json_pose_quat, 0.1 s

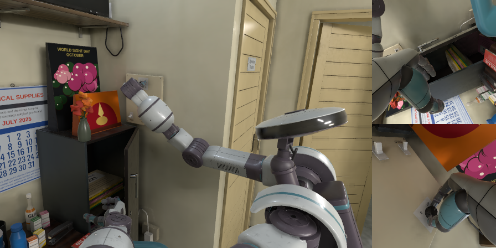R 962 -362 1545, 6 -97 23, 97 1 -25, 11, tips 20 34 153, 27 76 153, 9 54 80. L 748 177 1094, 98 0 -20, 0 100 1, 70, tips 21 -13 153, 30 -103 155, 6 -103 154. Camera 64 792 1678, 44 -86 -24, -88 -46 5
{"right": {"position": [0.962, -0.362, 1.545], "rotation": [0.500, 0.362, 0.503, -0.605], "gripper": 0.011, "thumb": [0.020, 0.034, 0.153], "index": [0.027, 0.076, 0.153], "middle": [0.009, 0.054, 0.080]}, "left": {"position": [0.748, 0.177, 1.094], "rotation": [0.631, 0.003, 0.776, 0.001], "gripper": 0.070, "thumb": [0.021, -0.013, 0.153], "index": [0.030, -0.103, 0.155], "middle": [0.006, -0.103, 0.154]}}

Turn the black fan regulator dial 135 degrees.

{"right": {"position": [0.965, -0.363, 1.544], "rotation": [0.552, 0.466, 0.445, -0.530], "gripper": 0.000, "thumb": [0.025, 0.065, 0.142], "index": [0.029, 0.051, 0.144], "middle": [0.009, 0.056, 0.078]}, "left": {"position": [0.749, 0.176, 1.094], "rotation": [0.631, 0.004, 0.776, 0.001], "gripper": 0.071, "thumb": [0.021, -0.012, 0.154]}}
